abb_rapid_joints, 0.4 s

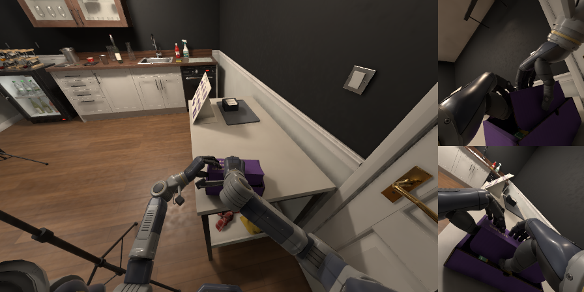R joints 13 36 -64 109 -16 -88 53, 513 -17 112, 39 -1 -92, 92 -1 39, 58, tips 18 9 125, 21 82 125, 3 82 125, -12 82 122, -27 84 109. L joints 20 12 -19 85 103 -54 -70, 534 32 119, 36 -84 -40, -47 20 -86, 3, tips 16 -35 124, 27 -53 124, 4 -53 124, -13 -53 121, -27 -52 109. Torso joints 542. Base. Head 3 40. Camera 117 5 593, 76 4 -65, 5 -100 0
T_ROB_R: MoveAbsJ [13.2,35.6,-64.1,109.0,-16.1,-88.1,52.8], vmax, fine, tool0;
T_ROB_R: g_MoveTo 58.0;
T_ROB_R: Set_thumb [17.5,9.2,124.5];
T_ROB_R: Set_index [21.1,82.0,125.3];
T_ROB_R: Set_middle [3.4,82.4,125.3];
T_ROB_R: Set_ring [-12.2,82.0,121.5];
T_ROB_R: Set_little [-27.1,83.5,109.0];
T_ROB_L: MoveAbsJ [20.3,12.2,-19.2,85.3,103.1,-54.5,-70.4], vmax, fine, tool0;
T_ROB_L: g_MoveTo 3.0;
T_ROB_L: Set_thumb [16.0,-35.2,123.6];
T_ROB_L: Set_index [27.3,-53.0,124.3];
T_ROB_L: Set_middle [3.8,-53.4,123.6];
T_ROB_L: Set_ring [-12.9,-53.0,121.4];
T_ROB_L: Set_little [-27.4,-51.8,108.8];
Set_torso [542.4];
Set_base [0.0,0.0,0.0];
Set_head [2.9,40.2];

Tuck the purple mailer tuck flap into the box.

T_ROB_R: MoveAbsJ [11.4,39.5,-60.4,106.5,-7.4,-91.9,51.7], vmax, fine, tool0;
T_ROB_R: g_MoveTo 43.0;
T_ROB_R: Set_thumb [15.6,19.8,123.6];
T_ROB_R: Set_index [21.1,79.1,125.3];
T_ROB_R: Set_middle [4.3,80.5,125.2];
T_ROB_R: Set_ring [-12.2,77.0,121.5];
T_ROB_R: Set_little [-27.1,78.5,109.0];
T_ROB_L: MoveAbsJ [19.7,11.5,-18.6,83.1,107.1,-56.5,-78.3], vmax, fine, tool0;
T_ROB_L: g_MoveTo 0.0;
T_ROB_L: Set_thumb [21.6,-71.7,103.3];
T_ROB_L: Set_index [19.7,-40.4,118.4];
T_ROB_L: Set_middle [4.3,-47.2,120.6];
T_ROB_L: Set_ring [-12.1,-50.7,120.2];
T_ROB_L: Set_little [-27.5,-51.7,108.8];
Set_base [0.0,-0.1,0.0];
